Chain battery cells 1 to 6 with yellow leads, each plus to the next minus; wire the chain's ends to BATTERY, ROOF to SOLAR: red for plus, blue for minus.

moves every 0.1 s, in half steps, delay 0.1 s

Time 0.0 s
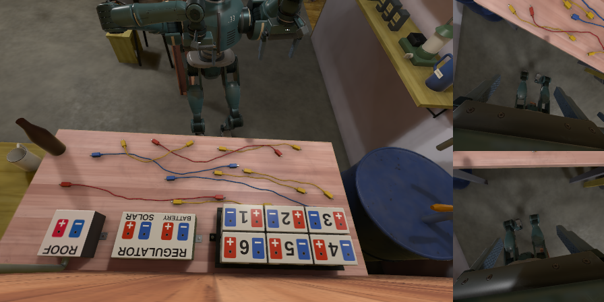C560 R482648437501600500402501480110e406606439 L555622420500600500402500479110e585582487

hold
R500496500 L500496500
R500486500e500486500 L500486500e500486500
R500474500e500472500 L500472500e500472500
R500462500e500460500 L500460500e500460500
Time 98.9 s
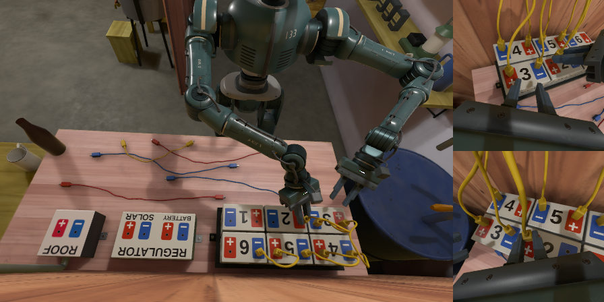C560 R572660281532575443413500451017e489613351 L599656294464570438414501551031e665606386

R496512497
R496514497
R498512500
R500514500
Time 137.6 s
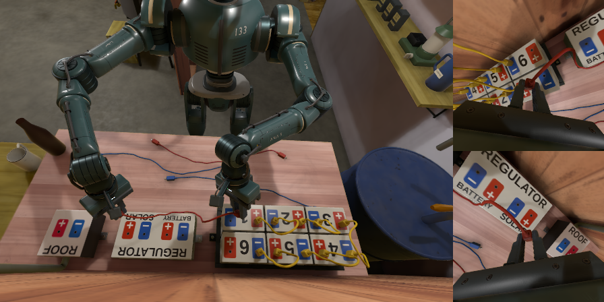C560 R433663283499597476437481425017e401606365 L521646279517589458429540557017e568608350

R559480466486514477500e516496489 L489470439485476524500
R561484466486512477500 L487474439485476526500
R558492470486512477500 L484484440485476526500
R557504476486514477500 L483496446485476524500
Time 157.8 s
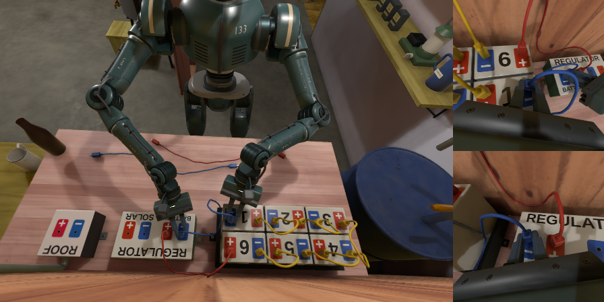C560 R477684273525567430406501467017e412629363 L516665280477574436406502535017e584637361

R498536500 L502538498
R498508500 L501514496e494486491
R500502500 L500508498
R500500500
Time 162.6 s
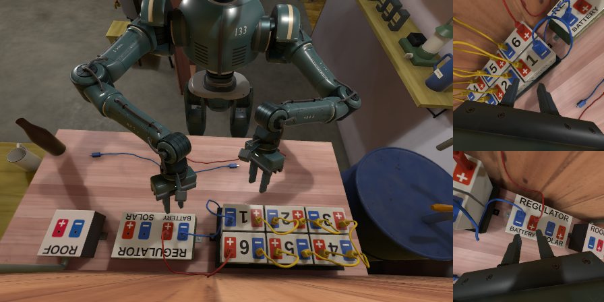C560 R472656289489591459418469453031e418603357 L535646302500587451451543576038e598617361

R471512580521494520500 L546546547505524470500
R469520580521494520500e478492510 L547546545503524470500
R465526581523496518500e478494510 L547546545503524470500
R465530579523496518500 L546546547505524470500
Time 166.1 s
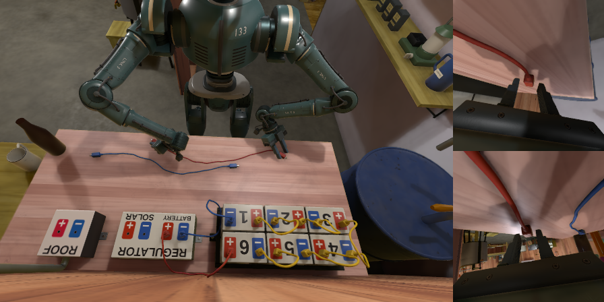C560 R430706376434564539450500414031e408624364 L580707362551564442575500566038e617636385

L500504500
hold
hold
R500500500500498500469 L500502500500500500463
hold
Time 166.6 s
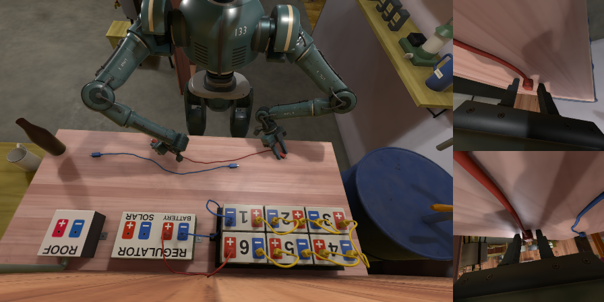C560 R430708376434564539450500414031e408625364 L580708362551564442575500566037e616636385

hold
hold
hold
hold
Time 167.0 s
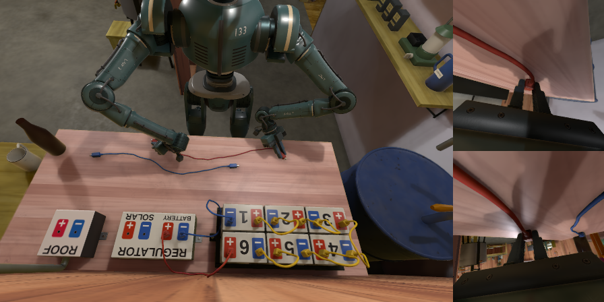C560 R430708376433564538450500413017e408625364 L580708362551563442575500566017e616637384

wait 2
R502496498498502498500 L500498498500498502500
R503492496497502495500 L496492497501494506500
R504484491492504490500 L491484492499490514500
R505478485488506488500 L486476487498484520500
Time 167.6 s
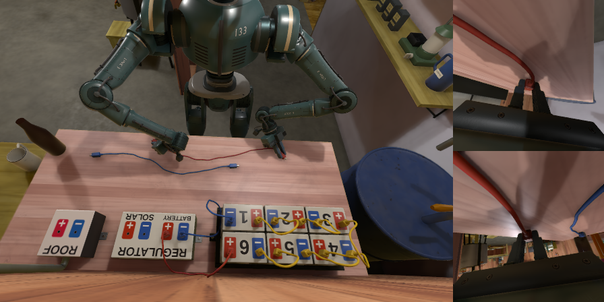C560 R431707376435566538450500414017e407624364 L579707362550565444573503568017e617636385

R508472481484506485500 L482470485498480524500
R508470477481506482500 L479468482497478528500
R509470475481508482500 L479468482497476530500
R509470473481508482500 L477470480497476530500
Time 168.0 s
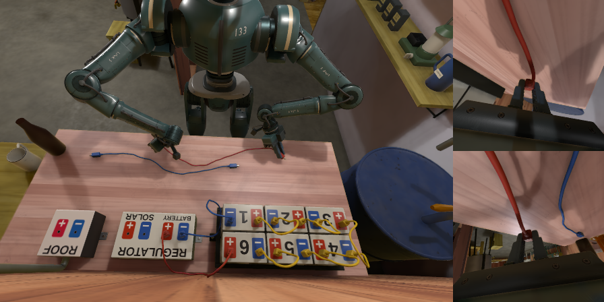C560 R432701371446578531445496416017e400618367 L575701358545573449560517578017e619633386

R509470473481508482500 L475472479497476530500
R511472472481508480500e472468521 L473472479497476530500
R511474472481506480500e471470523 L473472479497476530500
R509474471481506482500 L474474477497476530500
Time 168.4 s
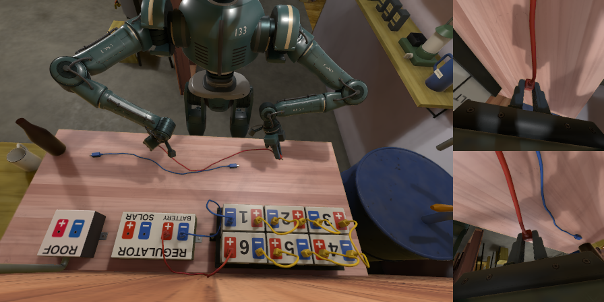C560 R434695365459588523440492421017e393611372 L570695354537581455540530587017e621630387

R509474471481508482500 L474474477497478530500
R512476470481508482500 L474474477499478528500
R512474470481506480500 L474474477499476530500
R512476470481506480500 L472476477497476530500
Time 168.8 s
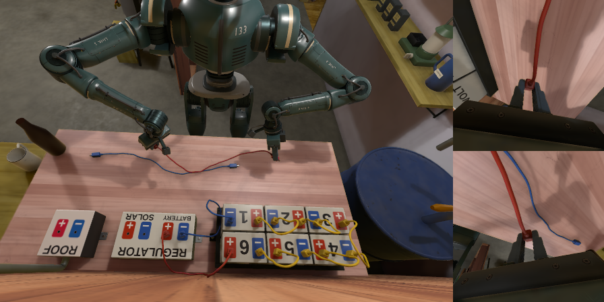C560 R436689359472595511434490425017e387607377 L565689349526587459517538591017e622627387

R510476469481508482500 L472476477497476530500
R510476467481508482500 L472476477497476530500
R512476468481508482500 L472476475497476530500
R512476470481508482500 L472478477497476528500
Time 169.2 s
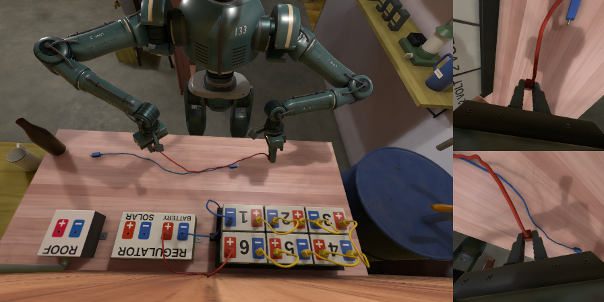C560 R439684352486599499429489430017e382605384 L559684344513591460492541591017e622625387

R512476468481506480500 L472478477499476528500e503494496
R510478467481506480500 L472478477499478530500e499490496
R510478467481508482500 L472476475497478530500
R512476468481508482500 L472476477497476530500
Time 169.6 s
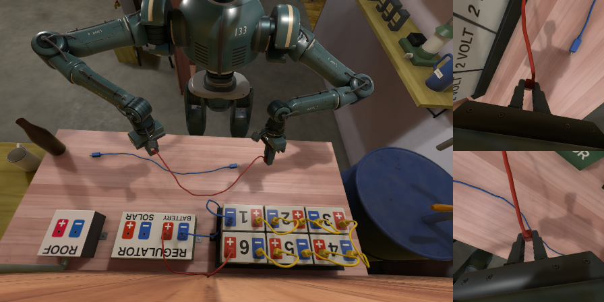C560 R441679346500599486424490436017e378605389 L553679338500591460468538587017e622624386

R512478468481506482500 L470478476497476530500
R512478468481506480500 L470478476497476530500
R510478467481508480500 L470478474497476530500
R510478467481508482500 L470478474497476530500
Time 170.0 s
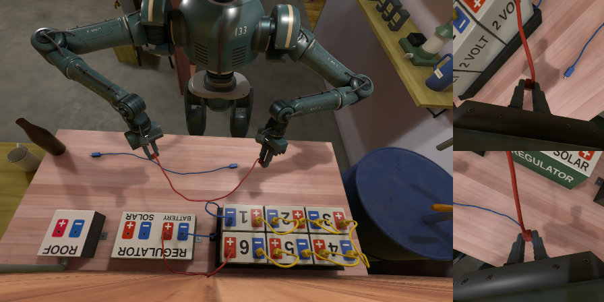C560 R444674338512595472420493441017e376605394 L546674333488589456445531578017e622625386

R512478468481508482500 L470478476499478530500
R512478468481508482500 L472478477499476530500
R512476468479506482500 L472478475497476530500
R512478470481506482500 L472478475497476528500
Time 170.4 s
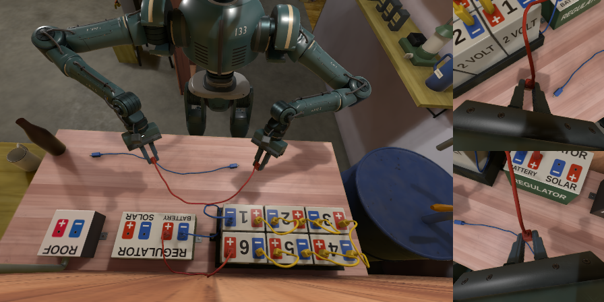C560 R446670331522588458415496447017e374606398 L540670328477584452427518566017e621626385

R509478471483506483500 L474478477497478526500
R509480473485506483500 L475480479498482524500
R506486481488504488500 L482486487499486518500
R504492487491504492500 L489490492498490512500
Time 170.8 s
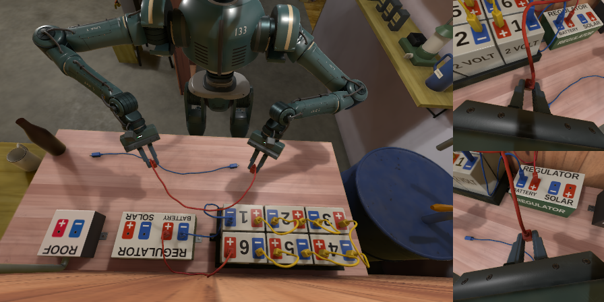C560 R449665326531579447413501451017e373607400 L535665323469578446416504554017e619629384

R501496494 L495496495
hold
L500500500500500500500
hold
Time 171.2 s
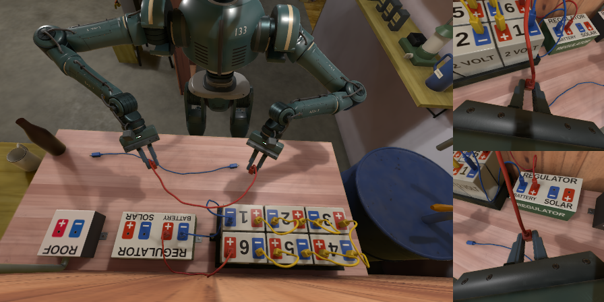C560 R449664324532577444412501452017e373607401 L534665322468577444414502551017e619630384

hold
hold
hold
hold
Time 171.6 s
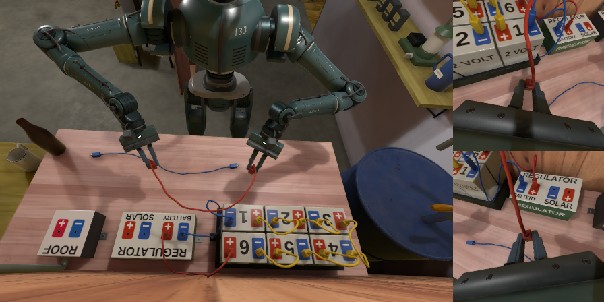C560 R449664324532577444412501452017e373607401 L534665322468577444414501551017e619630384

hold
B500499500
B500495500
B500489500
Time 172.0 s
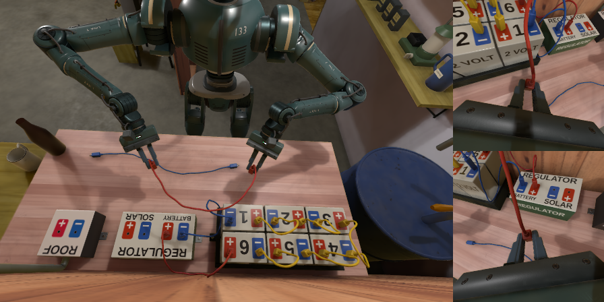C560 R449664324532577444412501452017e373607401 L534665322468577444414501551017e619630384

B500483500
R498500500 B500479500
B500475501
B500471501
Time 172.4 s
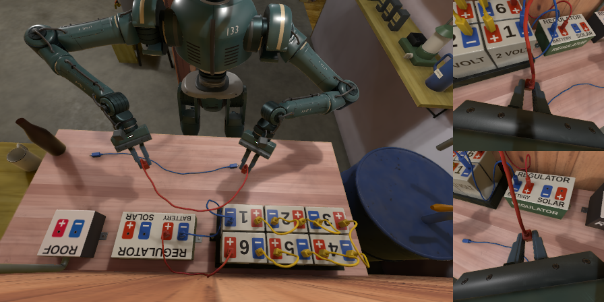C560 R441664325532577444412501452017e366607401 L526665322468577444414501551017e612630384

B500468501
B500466500
B500464500
B500463501
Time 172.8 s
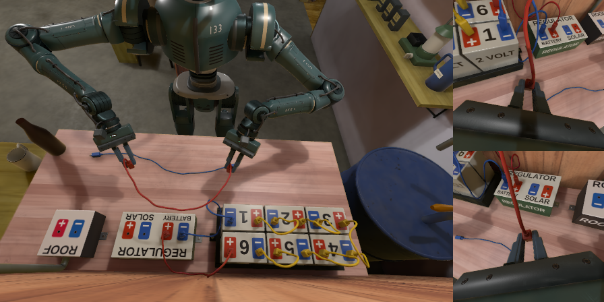C560 R427664325532577445413501452017e353607401 L512665323468577444414501551017e599630384

B500462501
B500463501
B500464500
B500466500
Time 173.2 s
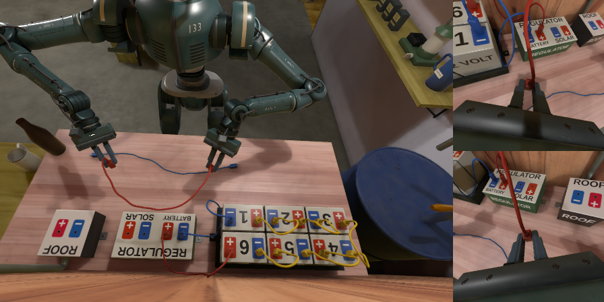C560 R412664325532577445413501451017e337607401 L497665323469577444414502551017e583630385

B500469500
B499473501
B499476501
B500480500
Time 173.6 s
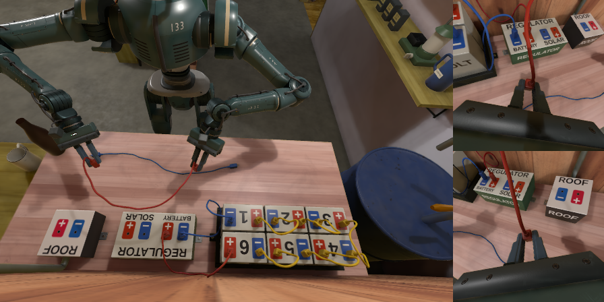C560 R399664325532577445413501451017e324607401 L484665323469577444414502550017e570630385

B500485500
B500491500
hold
hold
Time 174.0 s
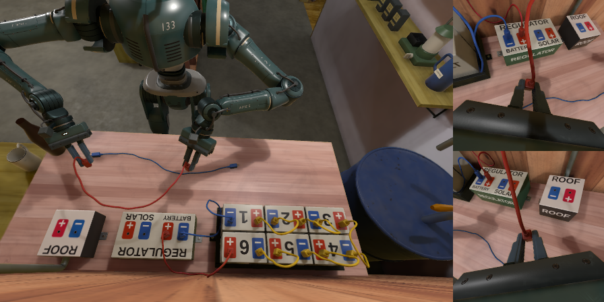C560 R393664325532577445413501451017e317607401 L478665323469577444414502550017e563630385

hold
hold
hold
R495498493 L493498493
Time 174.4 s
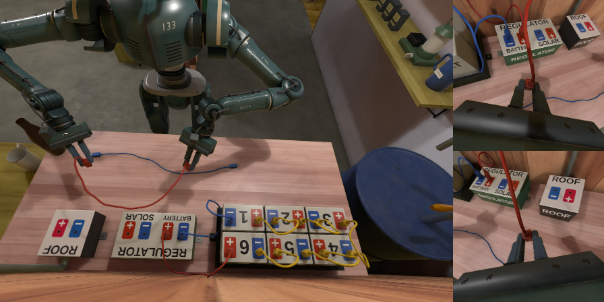C560 R394664325532577445413501451017e317607401 L479665323469577444414501550017e563630385

R489496482 L485496481
R478492463 L470492464
R467488449 L459488448
R457484435 L447484433
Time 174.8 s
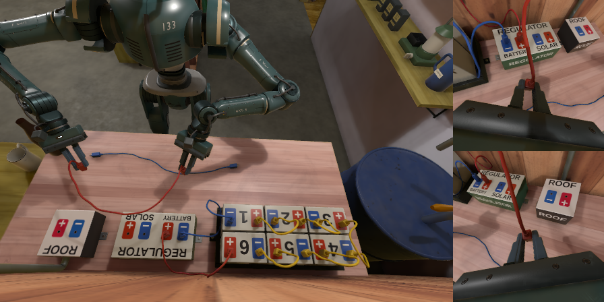C560 R390663320532577445413501451017e317607400 L474663318469577444414501551017e560631381

R452482428 L440480426
R451482424 L437480423
R449484424 L437482423
R451484424 L436482425
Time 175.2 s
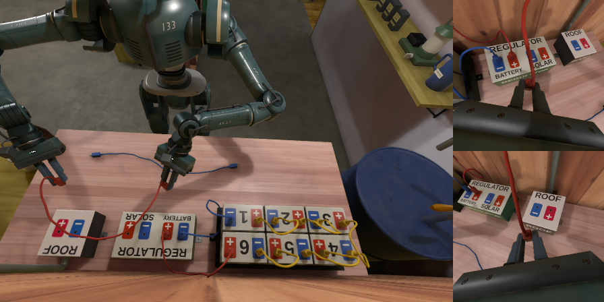C560 R381660304532577445413502451017e319606397 L462660302469577444414501550017e545631369

R451486424e519494463 L436484425e423482455
R455488423 L434488425e418478459
R459492421498502502500 L432490427
R467504423 L431498431
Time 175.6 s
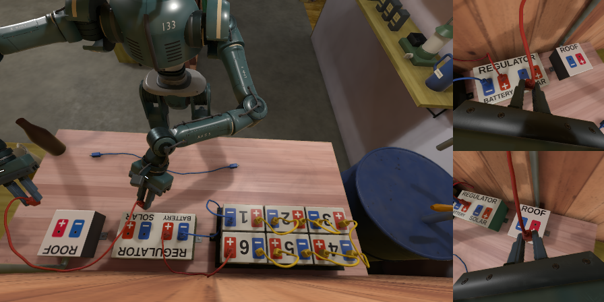C560 R371657288533577445413502451017e323605389 L448657286469577445414501550017e528628359

R478518431 L432508437498500502500
R497536449 L442526449
R514552466 L454544463
R527566485 L469564478
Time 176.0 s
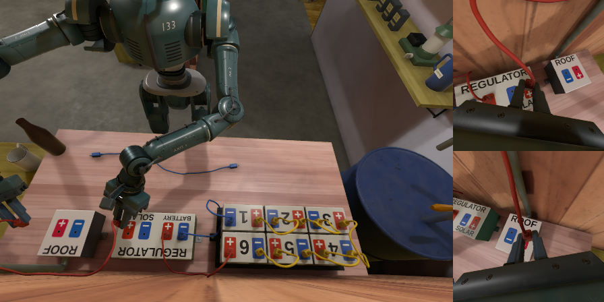C560 R368662275532577445413502451017e331609379 L435660274468577444414501551017e509626354

R533572498e517522485 L483578491
R530566503 L496576499
R524550502 L500560502
R512532502 L502538502
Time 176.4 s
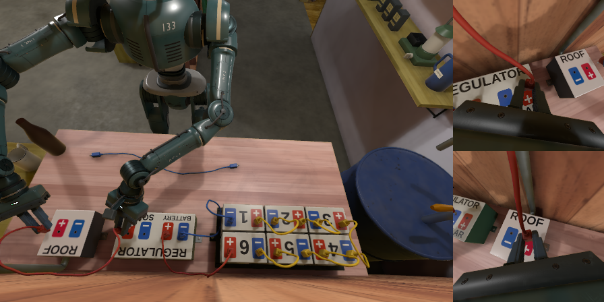C560 R375676274532577444413501452017e335614375 L431676272468577444414501551017e502631356

R506518501 L500522502
R502506500500498500500 L500508500
hold
hold
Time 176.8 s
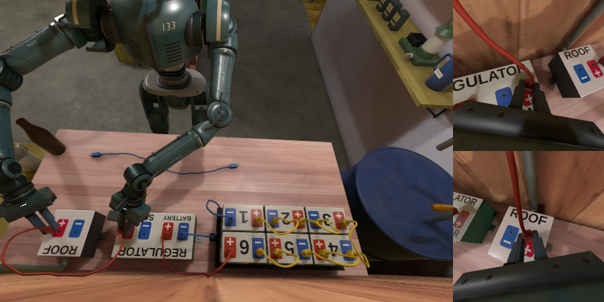C560 R376680274532577444413501451017e336616374 L431680272468577444414501551017e501634357

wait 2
R500508500 L500510500
R500516500 L502518498
R500522500 L502522498
R500520500 L500520500
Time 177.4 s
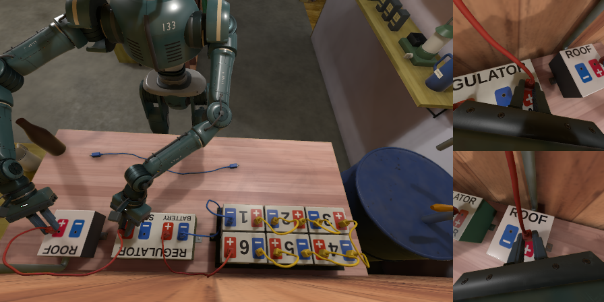C560 R376681274532577445413501451017e336617374 L432682272468577444414501551017e501635357

R500516502 L502516502e500498500
R499520506 L503522505502502498500e502498500
R499540504 L504540503e493510505
R497558504 L504558501
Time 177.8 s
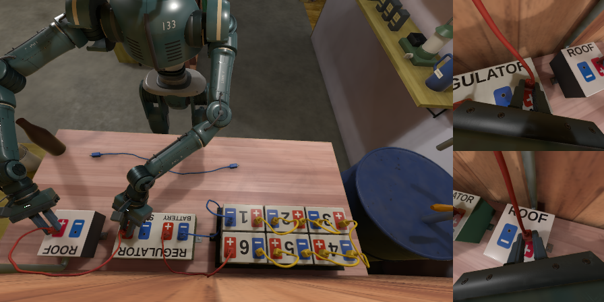C560 R376683274533575443413501451017e337618374 L432684272467576443414502551017e501635357

R497564504508500503500 L502564500505498497500
R498564502 L502564500
R498540500 L500538498
R500510500 L500510498
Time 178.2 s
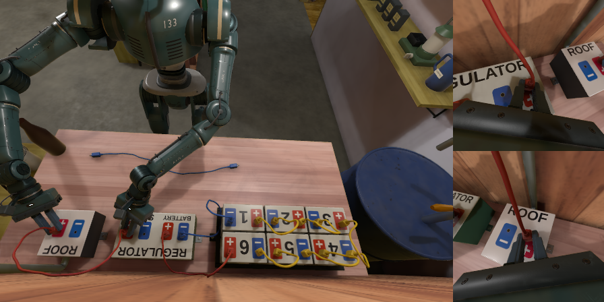C560 R376685274533574441412500452017e338621374 L432685273467573441414503551017e500637358

R500504500 L500504498
R500502500 L500502498
hold
hold
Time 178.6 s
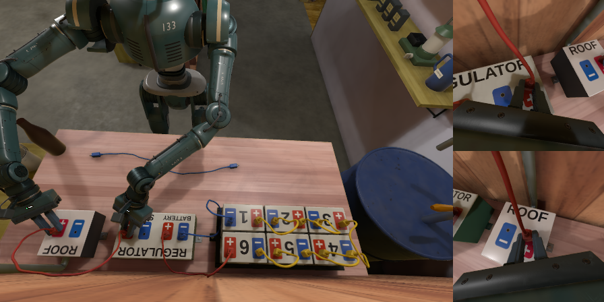C560 R376685274532577444413501451017e337620373 L431685272468577444414502551017e500636357

R498502500500500500514 L500502498502500500514
hold
hold
hold
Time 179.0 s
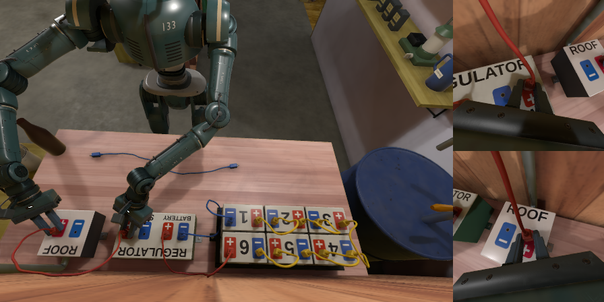C560 R376686274532577444413501451025e337620374 L432686272468577445414501551027e499635357

hold
hold
R500496502 L502496502
R499490506 L503490505
R494476509502498502500e489478506 L506476509500502498500
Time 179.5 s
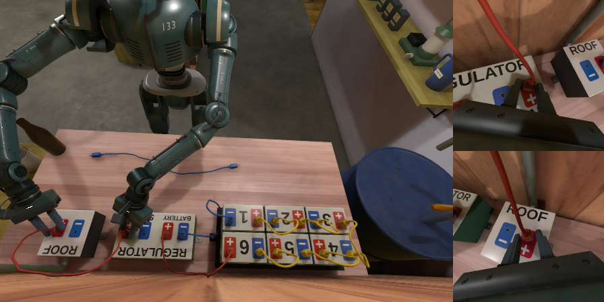C560 R376685274532577445413501451031e337619374 L432685272468577445414501551031e500635357

R491460515505496507500 L509456516503504494500
R491442517508492512500 L511434520506506487500
R492430519509486518500 L514418523511510482500
R491424519512482525500 L518410526515514476500e506432481
